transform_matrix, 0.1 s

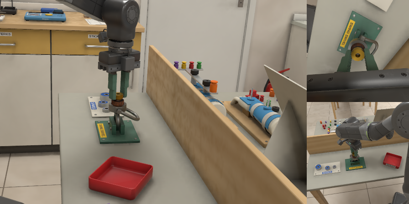R 502 -182 118, 0 0 -100, 90 -43 -1, 28. Camera -522 -662 493, 89 32 -33, 36 -93 7
matrix: 0.429 0.903 -0.004 0.502 0.903 -0.429 0.004 -0.182 0.001 -0.005 -1.000 0.118; gripper: 0.028

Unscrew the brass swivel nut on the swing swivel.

matrix: -0.036 0.999 -0.006 0.503 0.999 0.037 0.002 -0.182 0.002 -0.006 -1.000 0.118; gripper: 0.000
